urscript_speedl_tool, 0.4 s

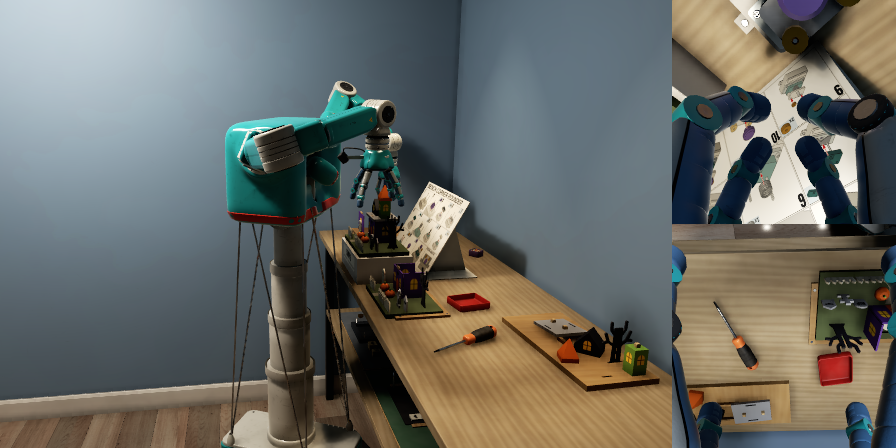R 104 294 1513, 0 100 1, 60 -1 80, 126, tips 0 -73 123, 72 0 123, 0 72 123, -72 0 123. L 204 445 2308, -1 100 1, -21 -1 98, 26, tips 0 20 123, 20 0 123, 0 -20 123, -19 0 124. Base. Camera 658, 0 23 97, 100 0 0

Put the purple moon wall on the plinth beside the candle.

speedl(in_tool([0.000, 0.000, 0.000, 0.00, 0.00, 0.00]), a=5) # right
rq_move(0) # right
set_thumb([0.000, 0.000, 0.000]) # right
set_index([0.000, 0.000, 0.000]) # right
set_middle([0.000, 0.000, 0.000]) # right
set_ring([0.000, 0.000, 0.000]) # right
speedl(in_tool([0.026, 0.280, 0.078, 0.00, -0.01, -0.82]), a=5) # left
rq_move(202) # left
set_thumb([0.000, 0.000, 0.000]) # left
set_index([0.000, 0.000, 0.000]) # left
set_middle([0.000, 0.000, 0.000]) # left
set_ring([0.000, 0.000, 0.000]) # left
set_base([0.000, 0.000, 0.000])
